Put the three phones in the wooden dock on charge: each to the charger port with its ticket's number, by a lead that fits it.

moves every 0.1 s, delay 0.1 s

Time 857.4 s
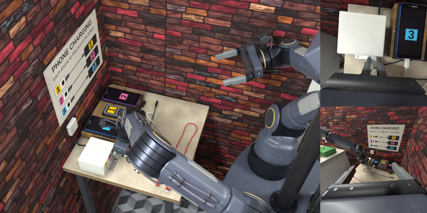C547 R549707481404525491489493599110e621664415 L461782449471595510530499595016e495684379

hold
hold
L505493498
L513481495500498500500
L523473490500491500500e515481490
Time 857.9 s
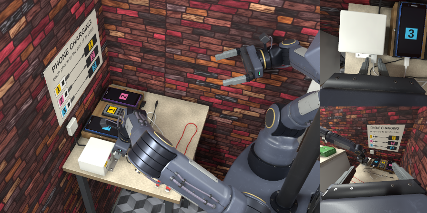C547 R549707481404526491489493599110e621664416 L462781449471595510530499595025e495684379

L532474485500479500500
L538480481500470500503
L539487480499466500500
L539493479499464499500
L540497479500464499500
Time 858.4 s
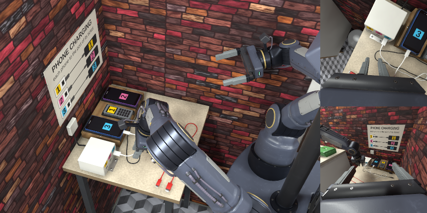C547 R549707481404525491489493599110e621663416 L480770440469595496486500599025e506673377

L540500478500464500500e513492505
L541503477499463500500
L538506479499464500503
L535509480499464500500
L530512482500467499500
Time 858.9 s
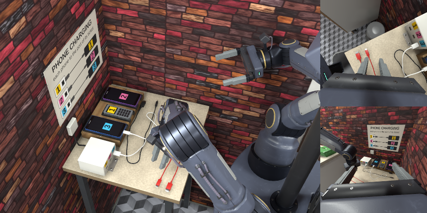C547 R549707481404525491489493599110e621664416 L500772430478595478429500570031e513668380

L525513484500472499500
L519514486500480500500
L512515489500489500500
L506512493
L502506497
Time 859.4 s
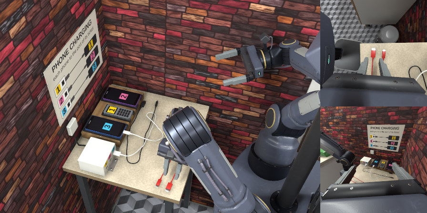C547 R549707481404525491489493599110e621664416 L510779423488595471408500540031e515668384

L501501499500500500500
hold
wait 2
L499506498
L498513495500499500500
L497517493e491508507
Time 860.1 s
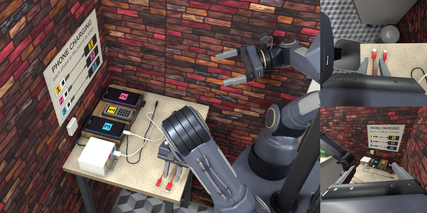C547 R549707481404525491489493599110e621664416 L509782422488595471408500539031e514669385

L498516494500499501469e492507506
L499512496
L500508497
hold
L500502498
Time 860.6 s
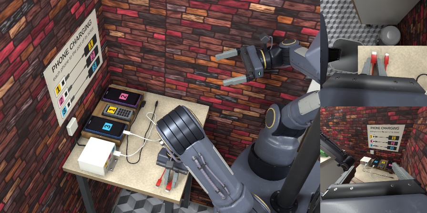C547 R549707482404525491489493599110e621663416 L508788420488595471408500538016e511671388

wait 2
L495489500500504500500
L490477503500509500500
L483474507500519500500
L478479510500529500500
L472485512500534500500
